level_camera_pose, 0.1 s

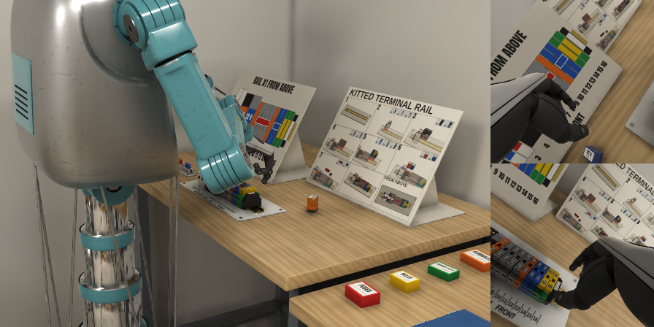R 22 503 1614, -9 99 13, 88 1 48, 29, tips 15 16 124, 15 76 125, 6 44 73. L -61 455 1949, 0 100 0, -98 -1 -21, 22, tips 15 -21 125, 16 -72 125, 6 -44 74. Base. Camera 1402, 0 27 96, 100 0 0
R505626653491599513588501548029t500500500i500500500m500500500 L485614737500600500402499479022t500500500i500500500m500500500 B500500500

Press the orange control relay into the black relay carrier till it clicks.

R510616653495600508592501539046t500489500i500513500m500500502 L485614737499600500402499479022t500501500
